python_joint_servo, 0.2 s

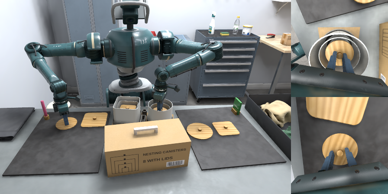R joints 71 95 -97 126 -105 69 -71, 280 -400 33, -1 0 -100, 97 26 -1, 34. L joints 98 36 -112 124 -94 72 -33, 342 112 85, 0 0 -100, 86 -51 0, 19. Torso joints 430. Base. Camera 1248 -148 696, -85 17 -49, 19 98 0
right.servo_j([1.243, 1.655, -1.696, 2.208, -1.827, 1.202, -1.236])
right.gripper.move(0.034)
left.servo_j([1.716, 0.628, -1.953, 2.163, -1.638, 1.258, -0.579])
left.gripper.move(0.019)
torso.move(0.430)
base.move(0.000, 0.000, 0.000)

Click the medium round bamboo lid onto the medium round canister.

right.servo_j([1.247, 1.655, -1.692, 2.208, -1.822, 1.209, -1.237])
left.servo_j([1.705, 0.631, -1.961, 2.160, -1.646, 1.248, -0.581])
left.gripper.move(0.009)
torso.move(0.429)
